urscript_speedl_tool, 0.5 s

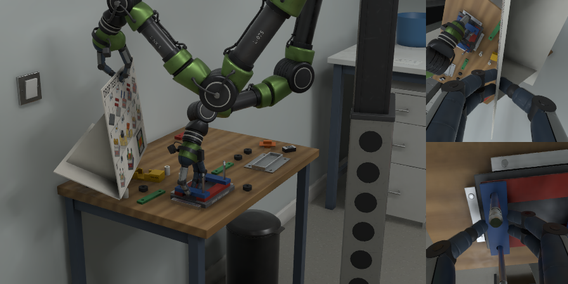R -65 804 1832, 3 100 2, 54 -3 84, 24, tips 0 -21 144, 12 21 146, -12 21 146. L -266 448 1813, 16 95 28, -99 14 9, 0, tips 0 8 145, 12 -6 146, -12 -6 146. Base. Camera 848, 0 34 94, 100 0 0

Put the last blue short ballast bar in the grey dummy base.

speedl(in_tool([0.000, 0.000, 0.000, 0.00, 0.00, 0.00]), a=5) # right
rq_move(185) # right
set_thumb([0.000, -0.026, 0.005]) # right
set_index([0.000, 0.026, 0.005]) # right
set_middle([0.000, 0.026, 0.005]) # right
speedl(in_tool([0.000, 0.000, 0.000, 0.00, 0.00, 0.00]), a=5) # left
rq_move(255) # left
set_thumb([0.000, 0.000, 0.000]) # left
set_index([0.000, 0.000, 0.000]) # left
set_middle([0.000, 0.000, 0.000]) # left
set_base([0.000, 0.000, 0.000])
